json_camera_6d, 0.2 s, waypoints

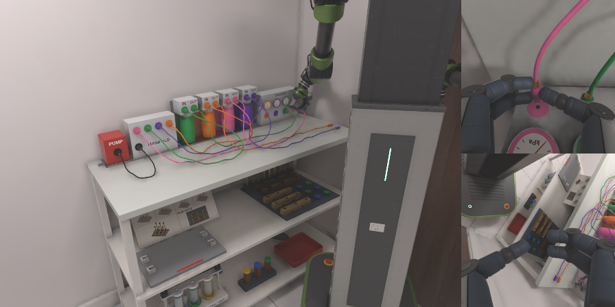R 691 -110 1289, -61 70 38, -78 -61 -13, 22, tips 0 -20 129, 12 19 131, -12 19 130. L 384 -242 1859, -1 80 60, -89 26 -37, 5, tips 0 9 126, 12 -13 131, -12 -13 131. Base. Camera 591, -4 -92 -40
{"right": {"position": [0.691, -0.110, 1.289], "rotation": [-0.138, 0.374, -0.917, -0.782, -0.610, -0.131], "gripper": 0.022, "thumb": [0.000, -0.020, 0.129], "index": [0.012, 0.019, 0.131], "middle": [-0.012, 0.019, 0.130]}, "left": {"position": [0.384, -0.242, 1.859], "rotation": [0.453, 0.536, -0.713, -0.891, 0.261, -0.371], "gripper": 0.005, "thumb": [0.000, 0.009, 0.126], "index": [0.012, -0.013, 0.131], "middle": [-0.012, -0.013, 0.131]}, "base": [0.000, 0.000, 0.000]}

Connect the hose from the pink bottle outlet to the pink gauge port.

{"right": {"position": [0.690, -0.110, 1.288], "rotation": [-0.143, 0.376, -0.916, -0.783, -0.609, -0.127], "gripper": 0.022, "thumb": [0.000, -0.020, 0.129], "index": [0.012, 0.020, 0.131], "middle": [-0.012, 0.019, 0.131]}, "left": {"position": [0.374, -0.249, 1.873], "rotation": [0.448, 0.538, -0.714, -0.894, 0.258, -0.367], "gripper": 0.000, "thumb": [0.000, -0.004, 0.118], "index": [0.012, 0.001, 0.124], "middle": [-0.012, 0.001, 0.123]}, "base": [0.000, 0.001, 0.001]}
